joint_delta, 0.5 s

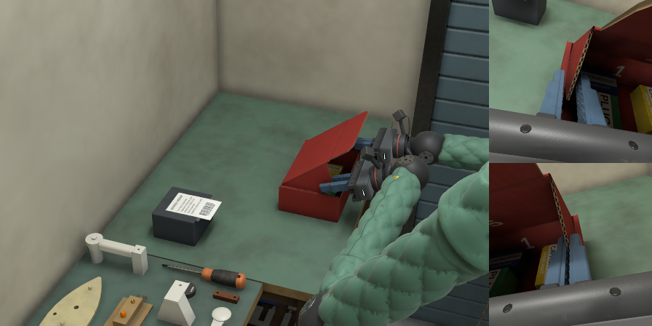R joints -18 39 -2 110 30 -4 6, 667 -436 897, 96 23 -14, 23 -97 -1, 2. L joints 33 2 -83 95 -37 -102 88, 623 -226 901, 90 24 -36, 26 -97 1, 16. Torso joints 854. Camera -7 1067 1902, 47 -69 -55, -83 -56 0

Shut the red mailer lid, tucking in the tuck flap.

R502499499498502496499498 L408493557609439491318508
